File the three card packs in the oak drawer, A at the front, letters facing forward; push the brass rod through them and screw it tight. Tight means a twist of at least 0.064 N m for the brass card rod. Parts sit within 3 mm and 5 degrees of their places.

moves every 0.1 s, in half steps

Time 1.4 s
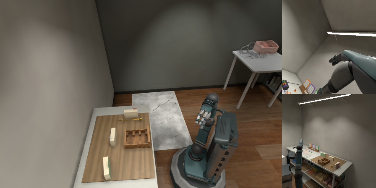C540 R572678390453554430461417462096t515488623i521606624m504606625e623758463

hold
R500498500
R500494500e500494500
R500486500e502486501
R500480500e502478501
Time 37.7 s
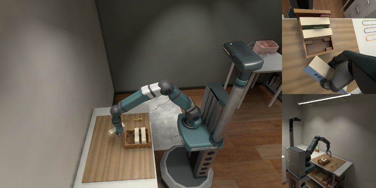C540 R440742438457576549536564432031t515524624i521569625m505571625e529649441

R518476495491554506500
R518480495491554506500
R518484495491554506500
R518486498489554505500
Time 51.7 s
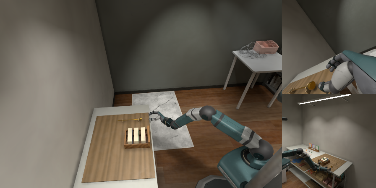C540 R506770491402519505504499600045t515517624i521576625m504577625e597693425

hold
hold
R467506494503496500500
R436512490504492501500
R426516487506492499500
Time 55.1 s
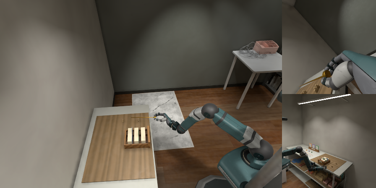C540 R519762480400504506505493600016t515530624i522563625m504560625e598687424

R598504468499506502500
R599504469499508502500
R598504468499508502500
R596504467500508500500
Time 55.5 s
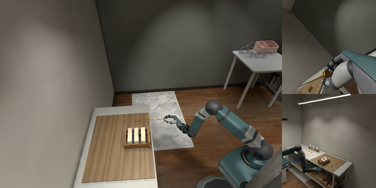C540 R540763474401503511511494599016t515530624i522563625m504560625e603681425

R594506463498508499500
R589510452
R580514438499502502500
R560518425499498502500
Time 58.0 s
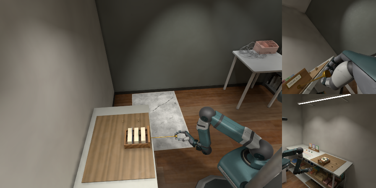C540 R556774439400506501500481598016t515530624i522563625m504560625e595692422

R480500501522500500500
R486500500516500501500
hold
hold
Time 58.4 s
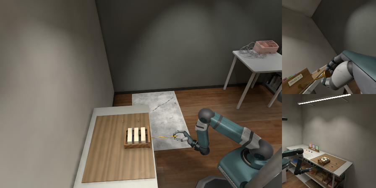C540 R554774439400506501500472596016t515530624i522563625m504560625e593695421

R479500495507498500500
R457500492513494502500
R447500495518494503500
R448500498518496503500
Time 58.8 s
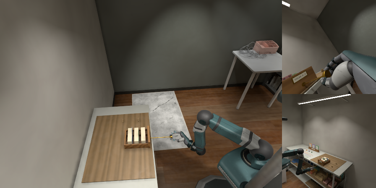C540 R545774438400504499497462593016t515530624i522563625m504559625e591696419

R448498498518496503500
R448500498519496501500
R448500498519498501500
R451500497516498501500
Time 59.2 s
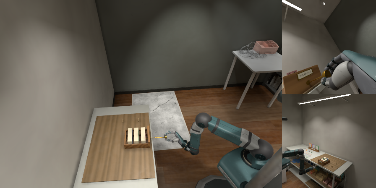C540 R534774438400503497496450587016t515530624i522563625m504559625e589700416

R468500497509498501500
hold
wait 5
R500498497
hold
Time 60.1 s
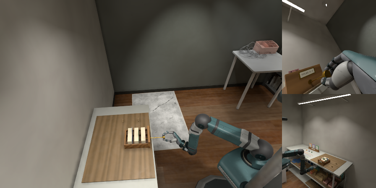C540 R532774438400503497496448585016t515530624i522563625m504559625e588701415

hold
R500500497
hold
R487500498502498501500
R462500498504496501500
R443500497504494501500
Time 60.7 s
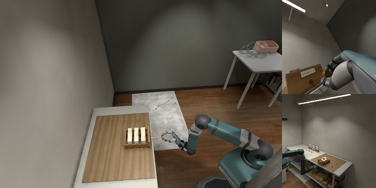C540 R528774438400503496495447585016t515530624i522563625m504559625e587702414

R439500497504494501500
R452500498
R477500498
hold
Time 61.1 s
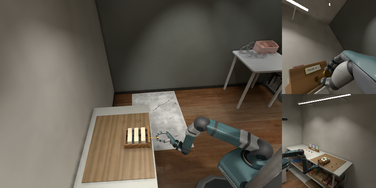C540 R519774437400502493493445583016t515530624i522563625m504559625e586703412

R500498497
hold
hold
R482500497502498501500
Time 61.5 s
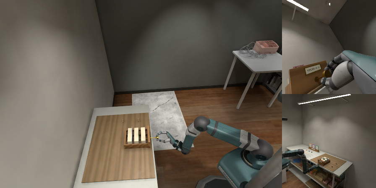C540 R519774437400503493493445583016t515529624i522562625m504559625e586703412

R463500496502496501500
R455500495503496500500
R458500497503496500500
R463500496502496501500
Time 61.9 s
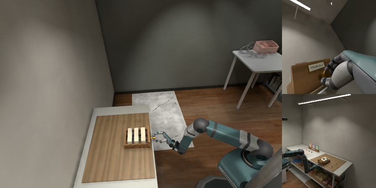C540 R511774437400502491492444582016t515529624i522562625m504559625e584705410

R469500495502496501500
R482498497
Rt503520494i498485495m501495498
hold
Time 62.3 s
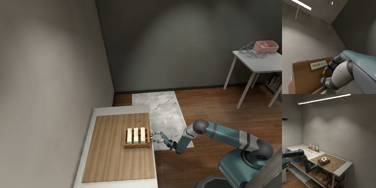C540 R507774437400502490491443582016t515529624i522562625m504559625e584707410

hold
Rt501509498i500496499m499497499
Rt500496500i502504500m497503500
Rt498496500i503504500m497504500
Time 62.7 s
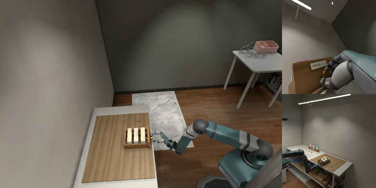C540 R507774437400502490491443582020t515527624i522565625m502560625e584707410

Rt495497500i505501500m501506500
R500500500t492500500i507497500m506506500
R500500500t491502500i508495500m508505500
Rt492504500i505495500m507502500
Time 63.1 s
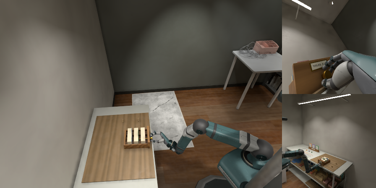C540 R506773436401502490491443582022t510528625i531562625m508567625e584707409

Rt496507499i500493499m504497499
Rt501514497i495490498m501491498
Rt505518496i493489497m499488497
Rt508515497i495493498m497487497
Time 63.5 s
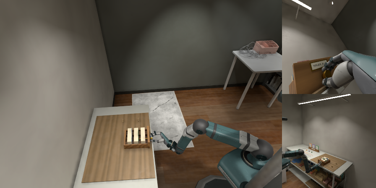C540 R506774436401502490491443582015t510530625i529557625m512564625e584707409

Rt508515496
Rt508516495i495494497
Rt507517495i494494497m496488496
Rt507517494m495488495
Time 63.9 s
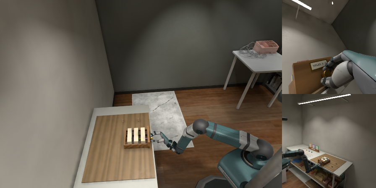C540 R506774437401502490491443582017t515529625i526560625m509562625e584707409

Rt506518494i494493497m495488496
Rt505518494i494492497m496487496
hold
Rt502518494i497491497m499488496
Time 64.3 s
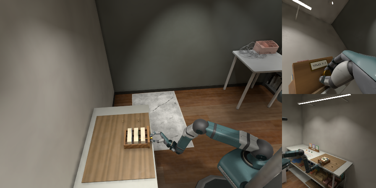C540 R506774437401502490491443582015t521530625i520562626m504558625e584707409

Rt497499499i498502499m498498499
Rt497495500i500504500m496501500
Rt497494500i501504500m497502500
Rt495496500i504502500m499504499
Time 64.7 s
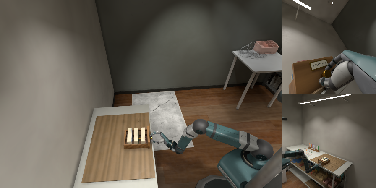C540 R506774437401502490491443582022t519526625i520567626m500559625e584707409

Rt491499500i508498500m505506500
Rt487502500i510495500m509507500
Rt488503500i509493500m510506500
Rt493506499i503493499m506500499
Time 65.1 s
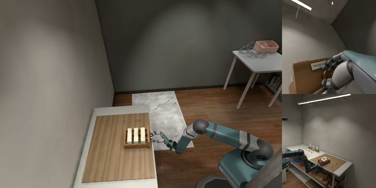C540 R507773436401502490491443582021t510528625i532561626m509567625e584707409

Rt499512498i497491498m502493498
Rt504517496i493489497m499489497
Rt508515497i494492498m498487496
hold
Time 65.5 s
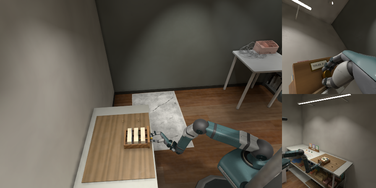C540 R507774437401502490491443582016t511530625i528557625m511564625e584707409

Rt508516496i495494497m497488496
Rt507517495m496489496
Rt507517494i494493496m495488496
Rt506518494i494493497m495488496
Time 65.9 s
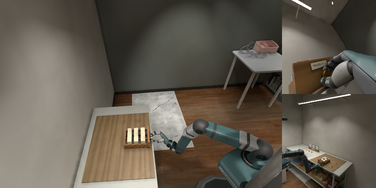C540 R506774437401502490491443582017t517529625i525561625m508562625e584707409

Rt505518494i494492497m496487496
Rt504518494i495491497
Rm499488496
Rt498500500i498501500m498497500
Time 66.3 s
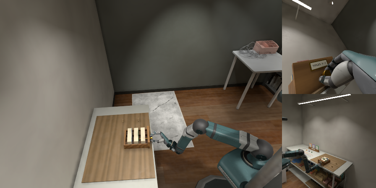C540 R506774437401502490491443582016t522530625i520563626m504558625e584707409

Rt497497500i500503500m496500500
Rt497495500i500504500m496501500
Rt496496499i502502499m497502499
Rt493498499i506500499m502505499
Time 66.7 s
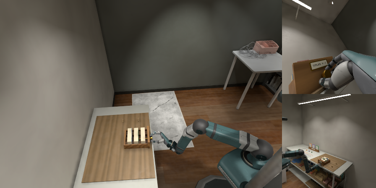C540 R506774437401502490491443582023t518525625i521567625m499560625e584707409

Rt489501500i510496500m507507500
Rt488503500i510494500m510507500
Rt491505500i506493500m508503500
Rt497509499i499492499m504496499
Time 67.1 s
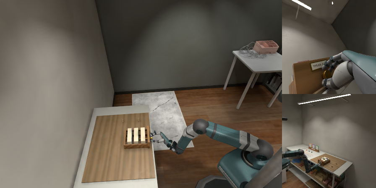C540 R507773436401502490491443582019t510529625i532560625m510567624e584707409

Rt502515497i494490498m501490498
Rt505518495i493490497m499488497
Rt508515497i495493498m497488496
Rt508515496
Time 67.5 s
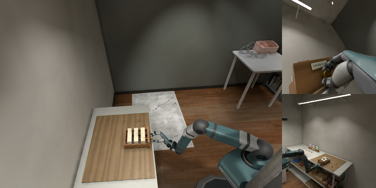C540 R507774436401502490491443582016t512530625i528558625m511564625e584707409

Rt508516495i495493497m496488496
Rt507517495i495493497m496488496
Rt506517494i494493496m496488496
Rt506518494i494492496m496488496
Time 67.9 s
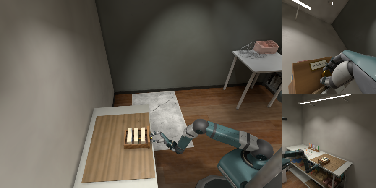C540 R506774437401502490491443582017t518529625i525561625m507561625e584707410

Ri494492496m497488496
Rm498488496
Rt502518494i497490497m500489496
Rt497498499i499502500m498499500
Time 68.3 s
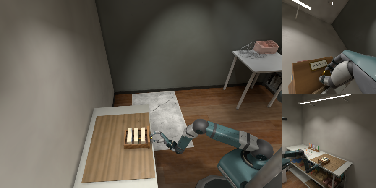C540 R506774437401502490491443582015t523530625i519563625m503557625e584707410

Rt496495499i500505500m497502500
Rt495495500i501504500m497503500
Rt493497500i505501500m500505500
Rt490499500i509497500m505507500
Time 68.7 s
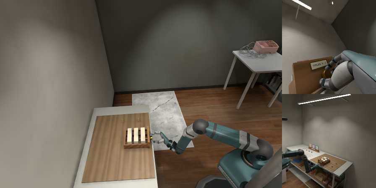C540 R506774437401502490491443582024t516525624i523567625m501561625e584707409

Rt488502500i510494500m509507500
Rt490504500i508493500m509504500
Rt495507499i502493499m506499499
Rt500513498i496491498m502492498
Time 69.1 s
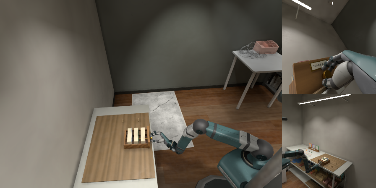C540 R507774436401502490491443582017t510530625i531558625m511566624e584707409

Rt504518496i493489497m499489497
Rt508515497i494492498m497487496
Ri495493498
Rt508515496i495494497
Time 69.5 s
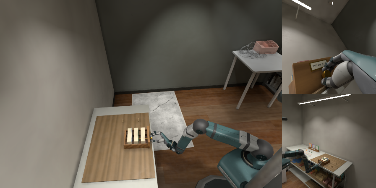C540 R507774437401502490491443582016t513530625i528558625m511563625e584707409

Rt507516495i495493497m496488496
Rt507517494i494493496m496488496
Rt506518494m496488497
Rt505518494i495492497m496488497
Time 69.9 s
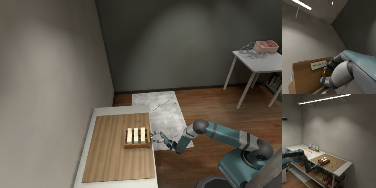C540 R507774437401502490491443582017t518529625i524561625m507561625e584707410

Rt504519494i495491497m497488496
Rm498488496
Rt497500500i498501500m498498500
Rt496496500i500504500m496501500
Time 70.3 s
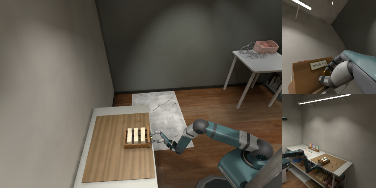C540 R507774437401502490491443582017t522529625i520564626m502557625e584707410

Rt496495500i500505500m497503500
Rt495496499i503502499m499503499
Rt492498500i507499500m504506500
Rt488501500i510495500m508507500
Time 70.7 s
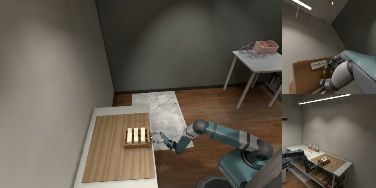C540 R506774437401502490491443582025t514525625i525566625m502563625e584707409

Rt488503500i509493500m509506500
Rt492506499i504493499m507502499
Rt498510498i498492498m503495498
Rt503516497i494490498m500490498
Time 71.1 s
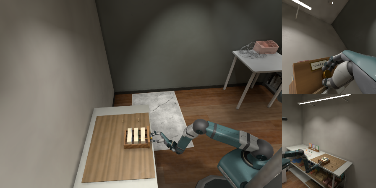C540 R506774436401502490491443582016t510530625i530557624m511565624e584707409

Rt505518496i494490498m499488498
Rt508515496i495493498m498488496
Rt508515496m497488496
Rt508516495i495494497m496488496
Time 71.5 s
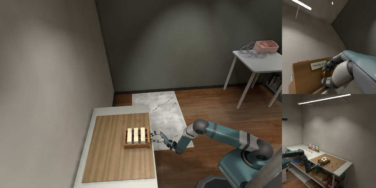C540 R507774437401502490491443582016t513529625i528558625m511563625e584707410

Rt507517495i494494497m495488496
Rt506518494i494493497m495488496
Rt505518493i494493496m496488496
Rt504519493m497488496
